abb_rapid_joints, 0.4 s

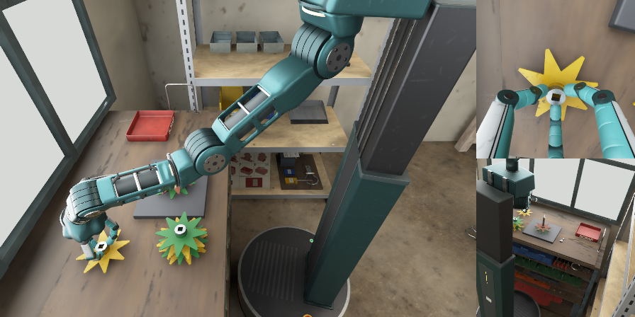R joints -40 50 41 -30 -64 -129, 572 346 848, 0 0 -100, -100 7 0, 28, tips 0 -22 153, 20 12 153, -19 11 152. Torso joints 662. Base. Camera 118 628 1518, 17 -72 -67, -97 -23 0
MoveAbsJ [-39.9,50.5,41.2,-30.2,-63.9,-129.1], vmax, fine, tool0;
g_MoveTo 27.6;
Set_thumb [0.0,-21.6,153.0];
Set_index [19.9,11.5,152.5];
Set_middle [-18.8,10.9,152.3];
Set_torso [662.1];
Set_base [0.0,0.0,0.0];

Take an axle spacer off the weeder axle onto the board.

MoveAbsJ [-39.7,48.6,50.4,-28.9,-70.4,-132.2], vmax, fine, tool0;
g_MoveTo 42.6;
Set_thumb [0.0,-30.3,153.0];
Set_index [26.6,15.9,152.5];
Set_middle [-25.4,15.2,152.2];
Set_base [-0.1,0.0,0.0];
